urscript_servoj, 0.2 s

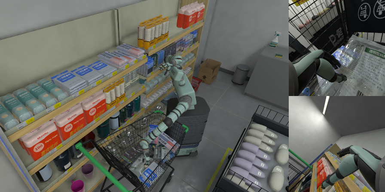R joints 170 22 -68 61 -131 77 -139, 392 242 1393, 63 44 -64, 53 37 76, 81, tips 13 -10 103, 18 89 104, 3 90 105. L joints 87 65 -122 52 102 -65 160, 569 619 633, 22 11 -97, 45 -90 0, 22, tips 12 -13 106, 18 -46 103, 3 -50 104. Torso joints 113. Camera 750 1643 2261, -11 -78 -62, -99 12 3
servoj([2.9649, 0.3809, -1.1929, 1.0654, -2.2779, 1.3455, -2.4273]) # right
rq_move(0) # right
set_thumb([0.013, -0.010, 0.103]) # right
set_index([0.018, 0.089, 0.104]) # right
set_middle([0.003, 0.090, 0.105]) # right
servoj([1.5268, 1.1392, -2.1298, 0.9041, 1.7883, -1.1394, 2.7888]) # left
rq_move(185) # left
set_thumb([0.012, -0.013, 0.106]) # left
set_index([0.018, -0.046, 0.103]) # left
set_middle([0.003, -0.050, 0.104]) # left
set_torso([0.113])

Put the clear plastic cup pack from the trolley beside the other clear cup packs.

servoj([2.9631, 0.3826, -1.1934, 1.0691, -2.2786, 1.3457, -2.4252]) # right
servoj([1.5951, 1.2253, -2.1413, 1.0174, 1.7615, -1.1841, 2.8199]) # left
rq_move(255) # left
set_thumb([0.014, -0.036, 0.099]) # left
set_index([0.016, -0.025, 0.096]) # left
set_middle([0.004, -0.033, 0.101]) # left
